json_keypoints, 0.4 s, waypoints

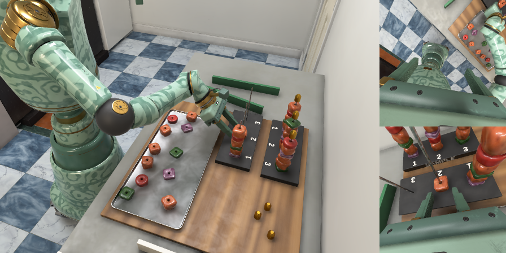R 599 -332 876, 62 -34 -71, -50 -87 -2, 44. L 342 -67 1237, 0 0 -100, 0 -100 0, 110. Base. Camera 340 -984 1539, 12 71 -69, 98 -17 0
{"right": {"points": [524.9, -291.1, 960.6, 614.9, -304.2, 876.0, 583.2, -359.7, 875.1]}, "left": {"points": [342.8, -67.0, 1357.1, 342.4, -132.0, 1237.2, 342.4, -2.0, 1237.1]}, "base": [0.0, 0.0, 0.000]}

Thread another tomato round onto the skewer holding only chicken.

{"right": {"points": [450.1, -246.4, 973.1, 540.8, -257.5, 887.8, 505.7, -317.9, 886.9]}, "left": {"points": [342.6, -66.8, 1357.2, 342.2, -131.9, 1237.3, 342.2, -1.9, 1237.2]}, "base": [0.1, 0.1, 0.000]}
